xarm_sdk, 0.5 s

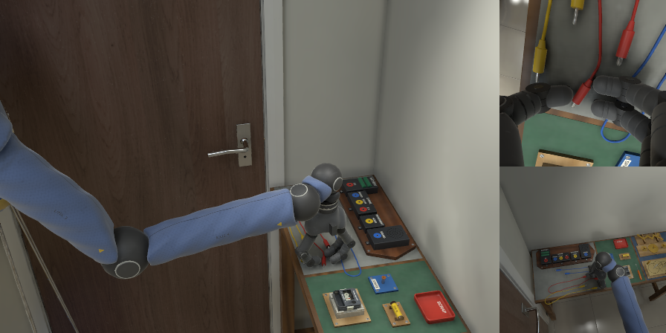R 869 -215 6, 0 0 -100, 100 4 0, 21, tips 0 -23 159, 15 21 160, -15 21 160. Base. Camera 309 -1303 1092, 27 80 -54, 94 -34 -4
arm.set_servo_cartesian([868.8, -214.6, 6.4, 179.9, 0.3, 92.3])
arm.set_gripper_position(116)
arm.move_thumb(0.0, -22.5, 159.1)
arm.move_index(15.2, 20.5, 160.2)
arm.move_middle(-15.2, 20.9, 160.1)
base.move(0.0, 0.0, 0.0)

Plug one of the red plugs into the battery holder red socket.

arm.set_servo_cartesian([871.2, -208.9, 6.0, 179.7, -0.1, 77.6])
arm.set_gripper_position(119)
arm.move_thumb(0.0, -22.8, 158.8)
arm.move_index(15.2, 20.7, 160.1)
arm.move_middle(-15.2, 21.6, 160.4)
